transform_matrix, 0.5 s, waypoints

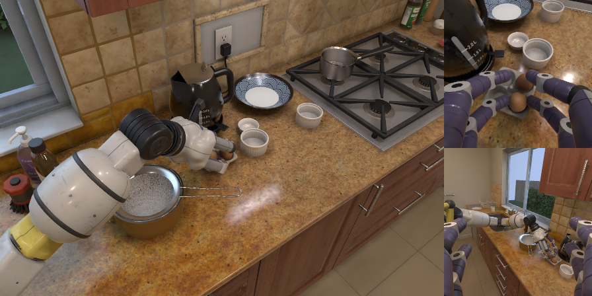R 584 -119 495, -11 99 -7, 99 11 9, 202, tips 29 -117 235, 29 116 235, -29 116 235, -29 -116 235. L 846 373 74, 63 -34 -70, -48 -88 0, 28, tips 30 27 233, 29 -26 233, -29 -30 234, -29 30 234. Camera 111 263 812, 70 8 -70, 13 -99 1
right matrix: -0.101 0.989 -0.109 0.584 0.059 0.115 0.992 -0.119 0.993 0.094 -0.070 0.495; gripper: 0.202; thumb: 0.029 -0.117 0.235; index: 0.029 0.116 0.235; middle: -0.029 0.116 0.235; ring: -0.029 -0.116 0.235
left matrix: 0.610 -0.479 0.631 0.846 -0.335 -0.878 -0.342 0.373 0.718 -0.003 -0.696 0.074; gripper: 0.028; thumb: 0.030 0.027 0.233; index: 0.029 -0.026 0.233; middle: -0.029 -0.030 0.234; ring: -0.029 0.030 0.234

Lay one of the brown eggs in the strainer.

left matrix: 0.610 -0.478 0.631 0.843 -0.336 -0.878 -0.341 0.374 0.717 -0.004 -0.697 0.111; gripper: 0.019; thumb: 0.030 0.023 0.232; index: 0.029 -0.022 0.231; middle: -0.029 -0.020 0.231; ring: -0.029 0.021 0.231
